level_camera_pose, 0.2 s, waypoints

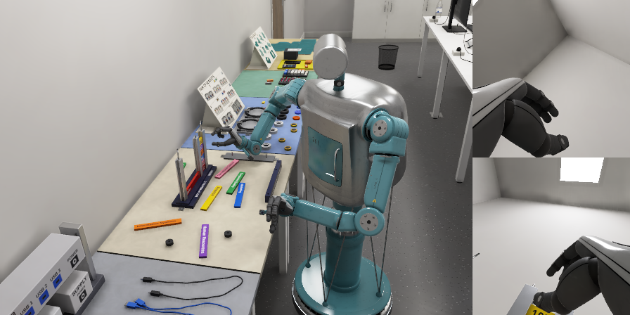R -149 810 1721, -91 -1 -41, 1 -100 0, 19, tips 15 23 125, 15 70 125, 6 44 74. L 59 785 1038, -26 17 -95, 6 98 17, 32, tips 14 -23 125, 21 -70 125, 4 -70 125. Base. Camera 1005, -3 47 88, 100 6 0
R463703680409499459501400500019t500500500i500500500m500500500 L515696510474517405506598517032t500500500i500500500m500500500 B500500500

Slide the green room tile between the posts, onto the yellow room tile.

R462696681408499460501400499023t500497500i500503500m500500499 L515696510474517405506598517031
